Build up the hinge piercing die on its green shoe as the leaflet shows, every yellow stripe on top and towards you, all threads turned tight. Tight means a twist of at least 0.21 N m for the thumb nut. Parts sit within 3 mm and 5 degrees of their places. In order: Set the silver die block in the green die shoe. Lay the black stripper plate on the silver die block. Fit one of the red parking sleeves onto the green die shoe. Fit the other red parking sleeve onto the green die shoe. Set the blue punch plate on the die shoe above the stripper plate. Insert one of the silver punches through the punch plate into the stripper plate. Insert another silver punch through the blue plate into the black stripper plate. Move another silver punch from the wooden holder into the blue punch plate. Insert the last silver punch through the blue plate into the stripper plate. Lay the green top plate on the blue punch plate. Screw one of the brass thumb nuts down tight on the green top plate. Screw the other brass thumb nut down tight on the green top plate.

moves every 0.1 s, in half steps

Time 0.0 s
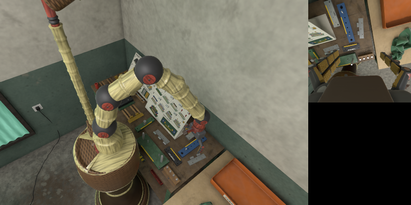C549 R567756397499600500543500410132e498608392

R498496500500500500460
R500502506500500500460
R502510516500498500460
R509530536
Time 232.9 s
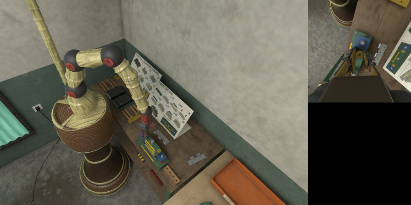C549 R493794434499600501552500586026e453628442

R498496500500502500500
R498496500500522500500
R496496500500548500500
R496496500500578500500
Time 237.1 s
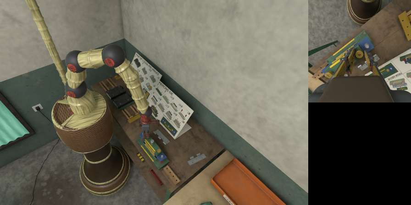C549 R493794434499600501493498600035e455628441

R498496500500450498500
R498498502500420498500
R496498502500400498500
R496496502500386500500
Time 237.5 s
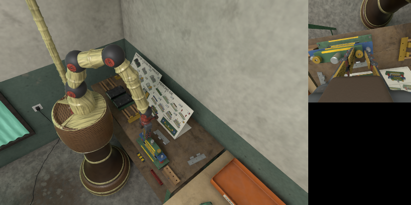C549 R493794434499600501440498580035e455628441

R496496500500384498500
R498496500500384498500
R498496500500384498500
R498496500500382500500
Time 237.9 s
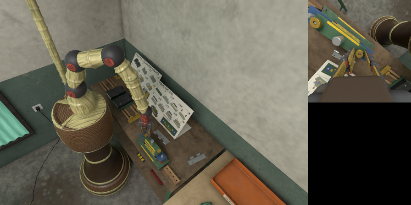C549 R493794434499600501401499511035e454628441

R496498500500382500500
R496498502500384498500
R498496502500384498500
R498496500500384498500
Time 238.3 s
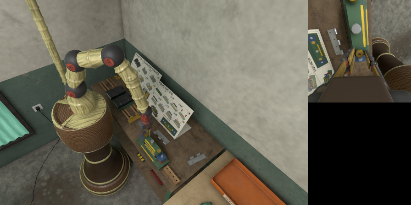C549 R493794434499600501417500444035e454628442

R496498500500382500500
R496498500500384500500
R498496502500384498500
R498496500500384498500
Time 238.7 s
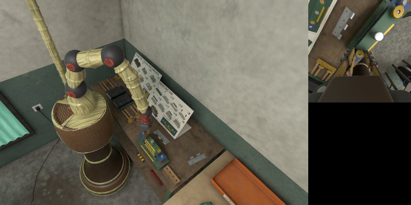C549 R493794434499600501493501400035e454628442

R498496500500382498500
R498496500500382500500
R498496500500384500500
R498496502500384498500
